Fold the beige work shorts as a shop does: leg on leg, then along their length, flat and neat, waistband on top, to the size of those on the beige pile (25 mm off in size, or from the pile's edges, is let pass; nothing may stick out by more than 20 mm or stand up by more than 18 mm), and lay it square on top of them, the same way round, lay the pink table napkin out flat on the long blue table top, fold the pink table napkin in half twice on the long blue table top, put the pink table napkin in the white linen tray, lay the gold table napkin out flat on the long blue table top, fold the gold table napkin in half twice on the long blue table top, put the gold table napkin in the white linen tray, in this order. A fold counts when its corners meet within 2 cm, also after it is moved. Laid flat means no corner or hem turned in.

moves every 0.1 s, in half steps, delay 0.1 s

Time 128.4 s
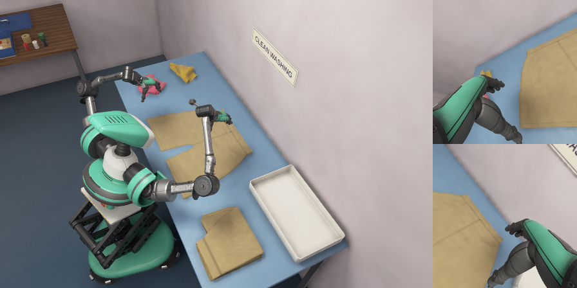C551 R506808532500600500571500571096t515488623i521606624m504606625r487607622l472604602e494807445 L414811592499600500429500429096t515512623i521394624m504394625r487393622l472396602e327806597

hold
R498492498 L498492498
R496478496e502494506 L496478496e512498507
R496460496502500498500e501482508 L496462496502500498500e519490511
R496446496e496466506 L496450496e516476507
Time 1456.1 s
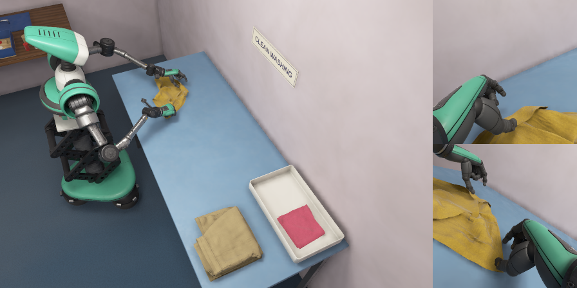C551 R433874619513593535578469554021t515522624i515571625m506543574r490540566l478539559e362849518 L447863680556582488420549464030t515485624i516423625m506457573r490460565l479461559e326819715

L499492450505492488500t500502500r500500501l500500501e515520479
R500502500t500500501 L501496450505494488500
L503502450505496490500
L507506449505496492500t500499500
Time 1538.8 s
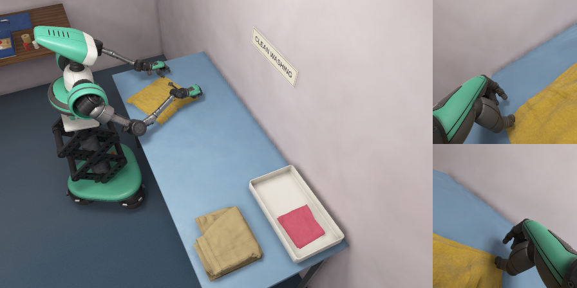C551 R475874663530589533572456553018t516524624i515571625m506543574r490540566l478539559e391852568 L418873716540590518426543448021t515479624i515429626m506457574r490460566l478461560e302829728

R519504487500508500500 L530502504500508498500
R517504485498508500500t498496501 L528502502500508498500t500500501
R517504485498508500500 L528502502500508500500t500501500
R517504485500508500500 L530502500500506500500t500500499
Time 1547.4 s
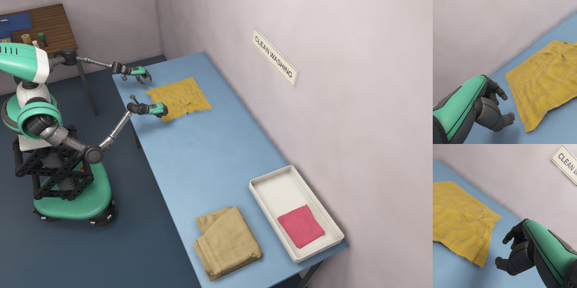C551 R426858602532593520584463539018t515524625i515570625m506543574r490540566l478539559e339854522 L391858677537593510414538465017t515476624i515431626m506457574r490460566l478461560e271821690

R507512510510496505500 L506514502490504497500
R509518511514494505500 L508518501486504495500
R513520513518492507500t500501500 L508520503481504491500
R513524515523490511500 L510522501479506489500
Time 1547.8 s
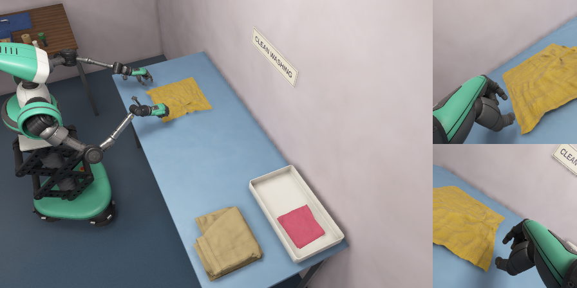C551 R427861604528592527584463539018t515524625i515570625m506543574r490540566l478539559e339854522 L393861677539592503414537464017t515476624i515431626m506457574r490460566l478461560e270822690

R513524515523490511500 L510524503477508489500
R511522511523490511500 L510524501477508489500
R511520509523492511500 L506522502479506491500
R508520507519494509500 L506522500481504491500
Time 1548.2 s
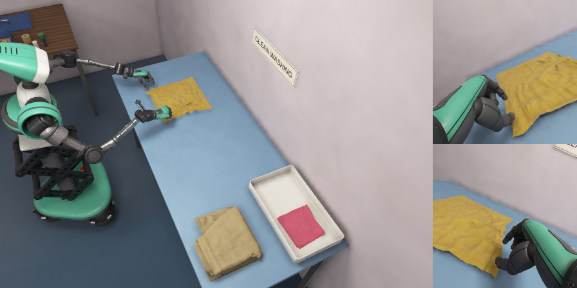C551 R429866608519588543584463539018t515524625i515570625m506543574r490540566l478539559e339854522 L395866677545588486415538462017t515476624i515431626m506457574r490460566l478461560e269825689

R505522508510496503500 L506522500
R503524508 L504524500
R500520506 L502518498
R500514504 L502514498
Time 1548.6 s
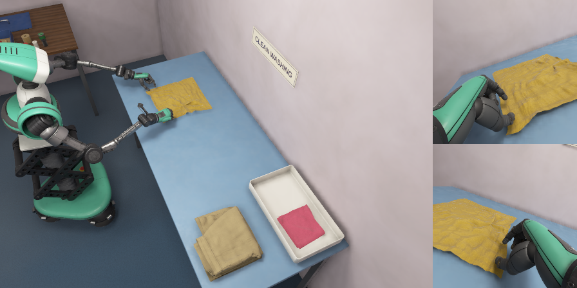C551 R431871610514585551584462539018t515524625i515570625m506543574r490540566l478539559e339854523 L397871676548585478416537461017t515476624i515431626m506457574r490460566l478461560e269827688

hold
hold
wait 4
R500500500 L500500500
L500502500
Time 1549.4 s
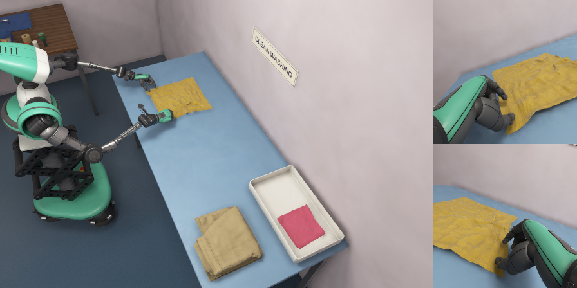C551 R431872610514585551584462539018t515524625i515570625m506543574r490540566l478539559e339854523 L397872676548585478416538461017t515476624i515431626m506457574r490460566l478461560e270828688

R498502500 L500504498
L500504498
L500502498
R500500500 L500502498
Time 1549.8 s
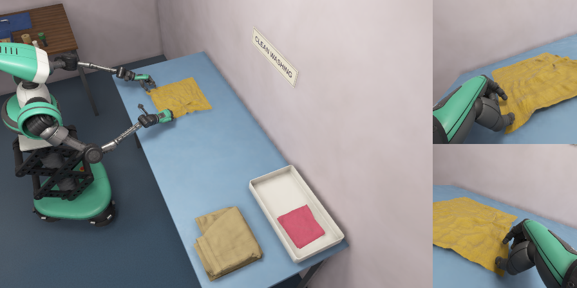C551 R430873610515585551584462539018t515524625i515570625m506543574r490540566l478539559e338854523 L397873676548585478416538461017t515476624i515431626m506457574r490460566l478461560e270829687

L500504498
hold
R500500500 L500502498
hold
Lt499500500
hold
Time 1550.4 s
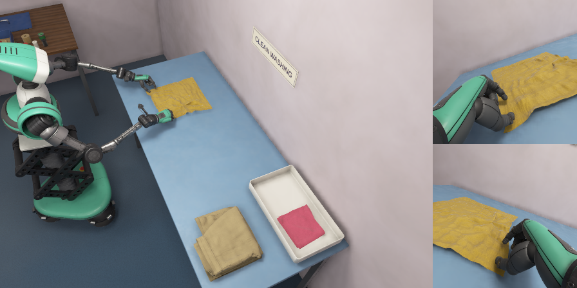C551 R430873610515585551584462539018t515524625i515570625m506543574r490540566l478539559e338854523 L397874676548585478416538461017t515475624i515431626m506457574r490460566l478461560e270829687

R500500500
hold
R500502502 L502502500
Lt500501501
hold
R500500500 L500504500t499502501
L500504500t499502500
Lt499503500
hold
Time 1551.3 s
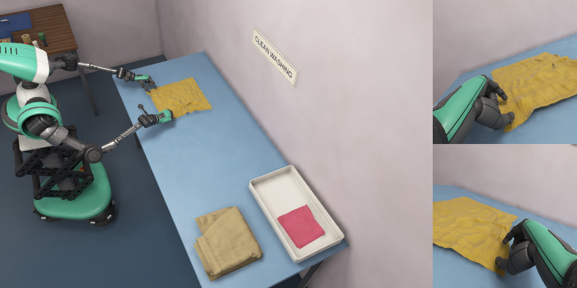C551 R430873611515585551584462539018t515524625i515570625m506543574r490540566l478539559e338855524 L397874675548585478416538461016t515474624i515431626m506457574r490460566l478461560e270829687

hold
R500502500 Lt499504500
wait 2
R498500500 L500504500
Lt499504501
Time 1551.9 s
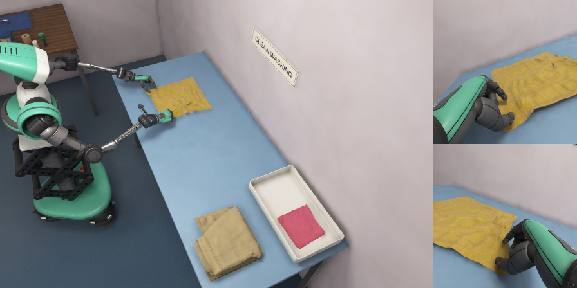C551 R430874611515585551584462539018t515524625i515570625m506543574r490540566l478539559e338855524 L397874675548585478416538461016t515475624i515431626m506457574r490460566l478461560e270829687

R500500500
hold
Lt499505501
hold
R500502502
hold
Lt498505501
R500502500
Lt498506501
Rt500499500
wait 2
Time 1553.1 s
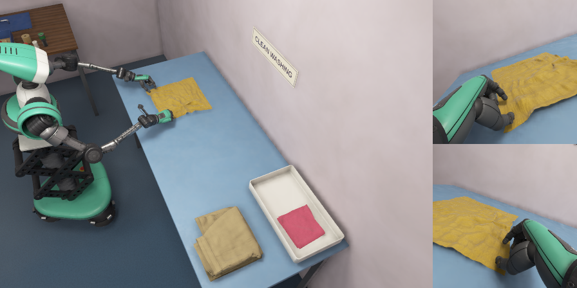C551 R430874611515585551584462539017t515525624i515570625m506543574r490540566l478539559e338855524 L397874675548585478416538461016t515475625i515431626m506457574r490460566l478461560e270829687

hold
R500502500
Rt500498500 Lt498507500
hold
R500504502
Rt500497500
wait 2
R498502498t500497501 L498506500t499506501
R494502494 L492506499
R491502491 L488506499
R489502489t499496501 L486504499
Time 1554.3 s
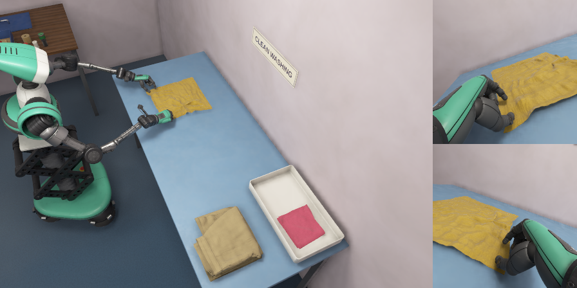C551 R430874610515585551584462539016t516526624i515570625m506543574r490540566l478539559e338855523 L397874675548585478416538461017t515475624i515431626m506457574r490460566l478461560e269830687

R489502489t498495501 L484504501
R487502491 L484506501t498507501
R487504491t498495501 L486506501t497507501
R489504491t498494501 L486506501
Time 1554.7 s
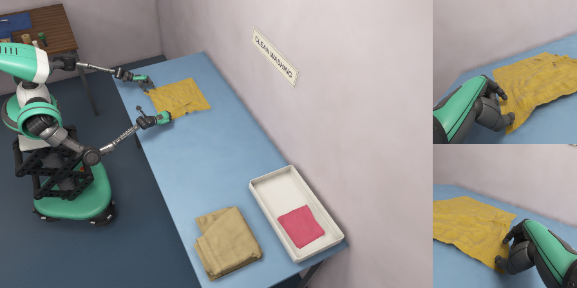C551 R428874608515585551584462539016t516526624i515570625m506543574r490540566l478539559e336856521 L394874675548585478416538461017t516476624i515431626m506457574r490460566l478461560e267830688

R489504489t497494501 L486506501
R489504489 L486508499
R491504491t497493501 L488508501t496507501
hold
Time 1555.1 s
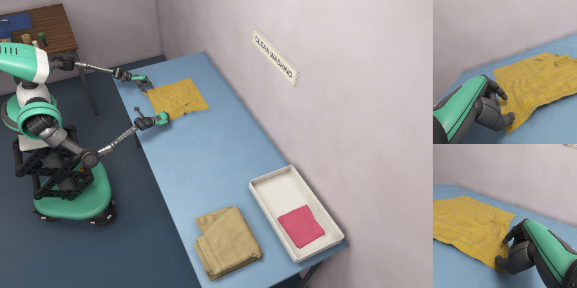C551 R425874606515585551584462539016t516526624i515570625m506543574r490540566l478539559e334858518 L391874675549585478416538461016t516475624i515431626m506457574r490460566l478461560e264830689

hold
Rt497493500 Lt495508501
hold
Rt496492500 L498506500
R494504496 L492506499t495509501
R486504493 L486506497
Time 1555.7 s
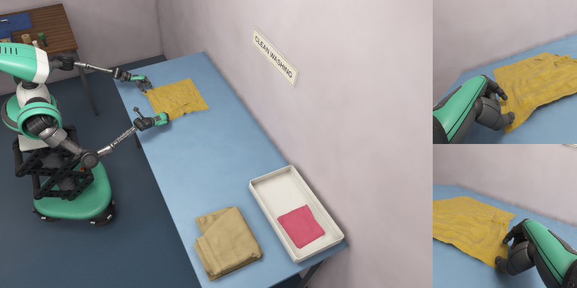C551 R424874605515585551584462539017t516525624i515570625m506543574r490540566l478539559e334858517 L390874675549585478416538461016t516475624i515431626m506457574r490460566l478461560e263830689

R481504491t497493501 L480506493
R481504491 L479508491
R481504489 L479506491
R481504491t499493501 L480506493t498509501
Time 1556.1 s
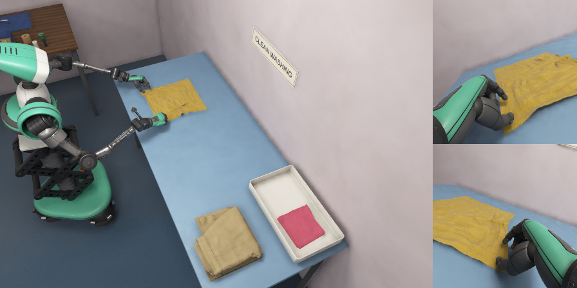C551 R421874604515585551584462539018t514524624i515570625m506543574r490540566l478539559e331859515 L387874674549585478416538461016t514475625i515431626m506457574r490460566l478461560e260831690

R479504491 L479506491
R479502491 L481506491t499509500
R481502489t499494501 L479506491
R481502491 L480504493
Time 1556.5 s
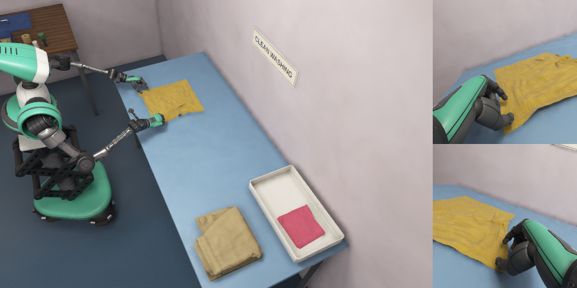C551 R417874602515585551584462539019t514523624i515570625m506543574r490540566l478539559e329860512 L383873672549585478416538461017t514476625i515431626m506457574r490460566l478461560e257831690

R481504491t499495501 L481504491
R479502491t499496501 L481504491t499507501
R479502491 L479504491t499506501
R481502491t500496500 L479504491
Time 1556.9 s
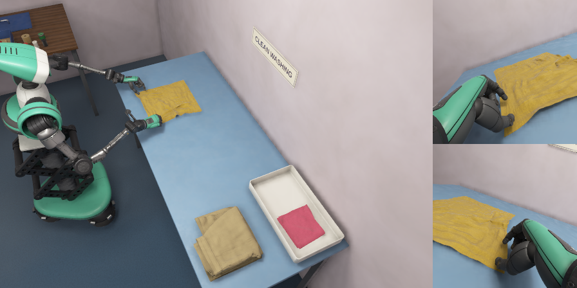C551 R414874600515585551584462539019t514523625i515570625m506543574r490540566l478539559e326861509 L380873671548585478416538461019t514478624i515431626m506457574r490460566l478461560e253831691

R481502491 L481504491t499505501
R481502491 L481504491
R481502491t499497500 L479504491t499504501
R481502491 L479504491
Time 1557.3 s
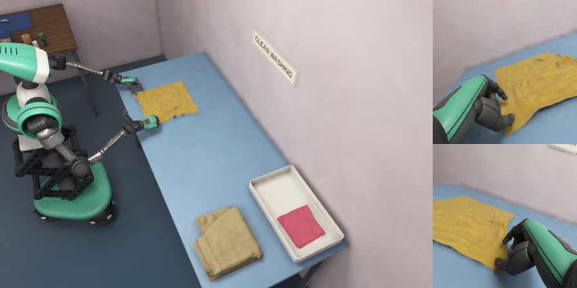C551 R409874598515585551584462539020t515522625i515570625m506543574r490540566l478539559e323862507 L376873669548585478416538461019t514477625i515431626m506457574r490460566l478461560e250831691

R481502491t499498500 L479504491t499504500
R479500491 L481504491
R479500491 L481504491
R481500491 L481502491t500504500
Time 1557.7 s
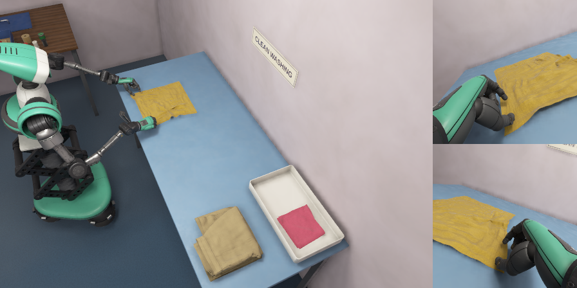C551 R406874596515585551584462539019t515523624i515570625m506543574r490540566l478539559e320863504 L372873667548585478416538461018t515477625i515431626m506457574r490460566l478461560e246831691

R481500491t499498501 L479502491
R481502491 L479502491
R481502491t500499501 L481502491
R481502491t500499500 L481502491t499503500
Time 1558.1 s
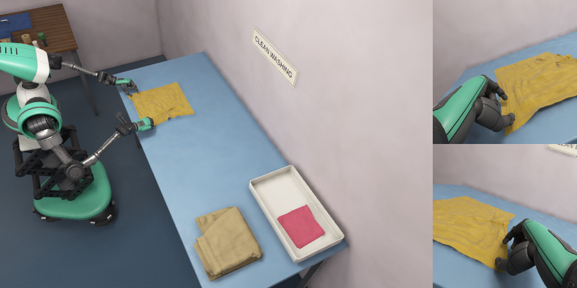C551 R401874594515585551584462539018t515523625i515570625m506543574r490540566l478539559e316864501 L368874665548585478416538461019t515477624i515431626m506457574r490460566l478461560e243831692

R481500491 L481502491
R481500491 L481502491t499503501
R488500495t499497500 L488502493t499502501
hold
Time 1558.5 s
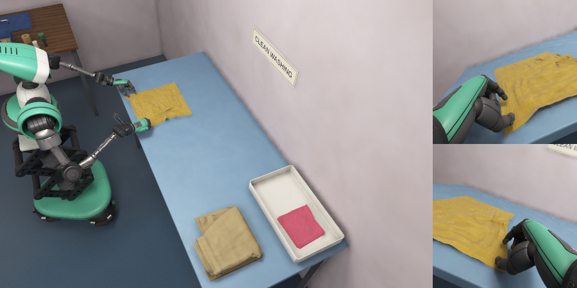C551 R397874592515585551584462539018t515524625i515570625m506543574r490540566l478539559e313864499 L364874663548585478416538460018t515477624i515431626m506457574r490460566l478461560e240830692

Lt498503500
hold
R500500500
R500494498 L500494500500502500500
R500486498502500502500 L500486500
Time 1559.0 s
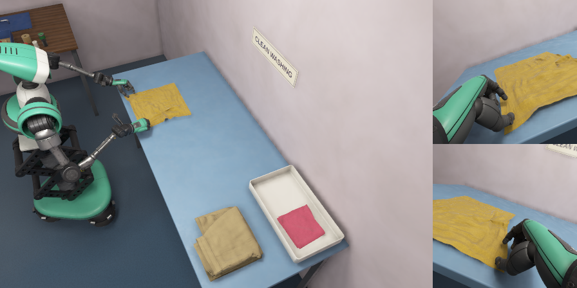C551 R397874592514585551584462539019t515523624i515570625m506543574r490540566l478539559e313864498 L363874663548585478416537461017t515476624i515431626m506457574r490460566l478461560e240830692

R504474502t500501500 L506476504t499501501
R512468507 L516470507t501498500
R525472518500500498500 L531472514500500498500t501497500
R538480528 L543478521
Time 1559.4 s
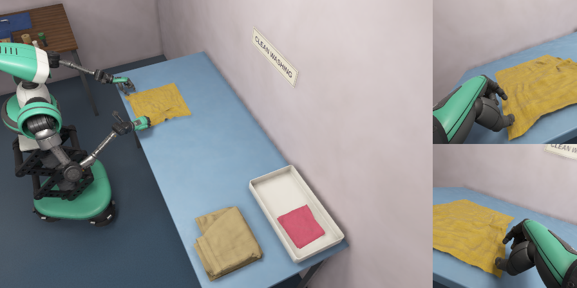C551 R398869592514584552584463539019t515523625i515570625m506543574r490540566l478539559e315863499 L365870664548585478416537461020t514478625i515431626m506457574r490460566l478461560e241828693

R546484533502500498500 L550484525502500498500
R548484533502500498500 L552484527502500498500
R546488533 L552488525
R546488533502500496500 L552488525500500498500
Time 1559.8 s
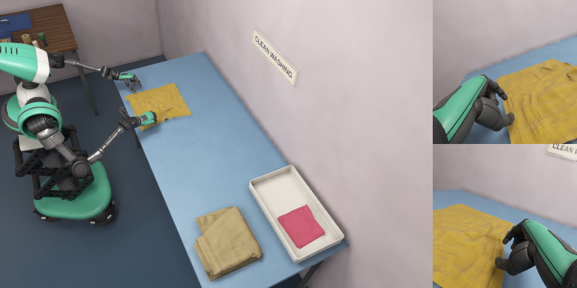C551 R408865600515584552584461539018t515524625i515570625m506543574r490540566l478539559e323862507 L376865669549584478416539462017t515476625i515431626m506457574r490460566l478461560e248829692

R546492535 L552492525502500496500
R548496535 L550496525e544496495
R548500533500500498500 L550500523
R548502533 L552500523500500498500
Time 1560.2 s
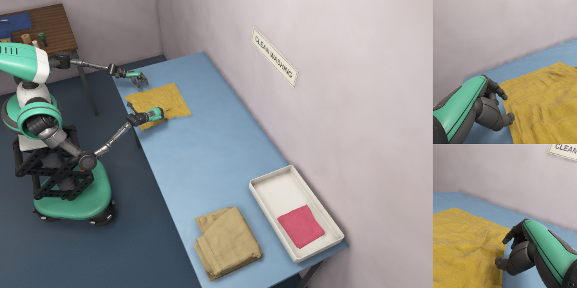C551 R418864607516583553583460539018t515524625i515570625m506543574r490540566l478539559e331859515 L387864674550584478417540462017t515476625i515431626m506457574r490460566l478461560e257829691

R548502533502500496500 L552502523502500498500
R546502535 L552504523
R546506533 L549506521502500496500
R546508533502502496500 L549508519
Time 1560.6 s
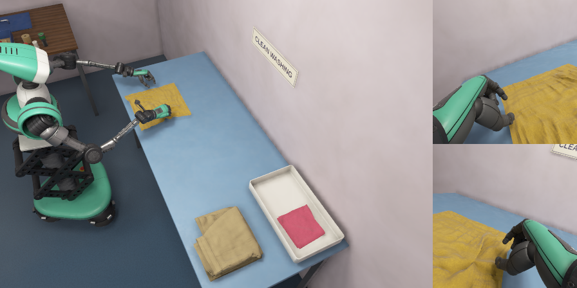C551 R429865614517583553582458539018t515524625i515570625m506543574r490540566l478539559e338855524 L398865679551583479417541463017t515476625i515431626m506457574r490460566l478461560e268828689

R534518524 L535520516
R519530511 L521530509502498498500
R506532502 L506532504
R502524498 L502524500
